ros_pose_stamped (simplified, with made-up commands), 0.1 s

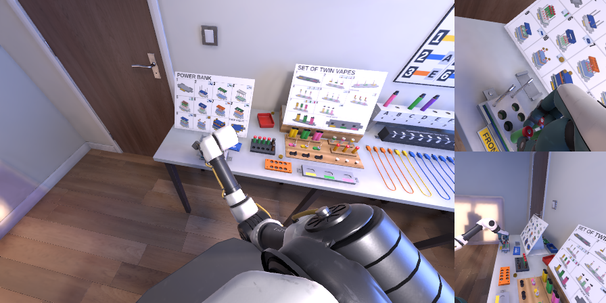R 535 -280 64, 5 -3 -100, 97 -23 6, 4, tips 16 33 124, 16 58 125, 7 45 63, -10 43 56, -22 42 51. Base. Head -32 47. Camera 76 -45 646, 55 -36 -75, -53 -85 2
pose: {position: {x: 0.5346, y: -0.2796, z: 0.0637}, orientation: {x: 0.785, y: 0.618, z: 0.010, w: 0.030}}
gripper: {position: 0.0037}
thumb: {thumb_x: 0.0159, thumb_y: 0.0328, thumb_z: 0.1240}
index: {index_x: 0.0165, index_y: 0.0582, index_z: 0.1254}
middle: {middle_x: 0.0068, middle_y: 0.0449, middle_z: 0.0629}
ring: {ring_x: -0.0100, ring_y: 0.0429, ring_z: 0.0561}
little: {little_x: -0.0221, little_y: 0.0421, little_z: 0.0507}
base: {forward: 0.0000, left: 0.0000, turn_left: 0.000}
head: {pan: -0.560, tilt: 0.820}

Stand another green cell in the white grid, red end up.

pose: {position: {x: 0.5344, y: -0.2797, z: 0.0622}, orientation: {x: 0.785, y: 0.618, z: 0.010, w: 0.029}}
gripper: {position: 0.0000}
thumb: {thumb_x: 0.0159, thumb_y: 0.0368, thumb_z: 0.1230}
index: {index_x: 0.0165, index_y: 0.0552, index_z: 0.1244}
middle: {middle_x: 0.0068, middle_y: 0.0449, middle_z: 0.0627}
ring: {ring_x: -0.0101, ring_y: 0.0431, ring_z: 0.0561}
little: {little_x: -0.0217, little_y: 0.0421, little_z: 0.0506}
base: {forward: -0.0001, left: -0.0001, turn_left: 0.000}
head: {pan: -0.559, tilt: 0.821}
